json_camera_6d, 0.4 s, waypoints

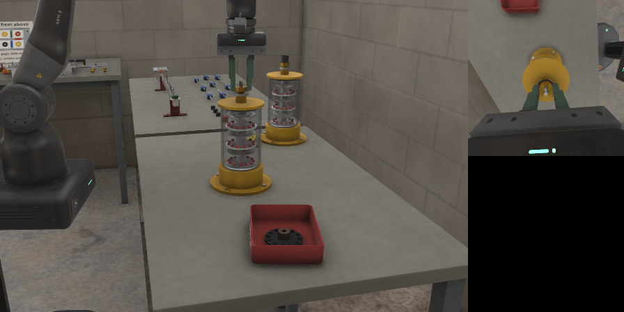R 16 -167 1127, 0 94 34, -100 2 -4, 27. Base. Camera 475, 0 -94 -34
{"arm": {"position": [0.016, -0.167, 1.127], "rotation": [0.047, 0.336, -0.941, -0.999, 0.019, -0.043], "gripper": 0.027}, "base": [0.000, 0.000, 0.000]}

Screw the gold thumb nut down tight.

{"arm": {"position": [0.016, -0.167, 1.127], "rotation": [-0.698, 0.242, -0.674, -0.716, -0.235, 0.657], "gripper": 0.018}, "base": [0.000, 0.000, 0.000]}
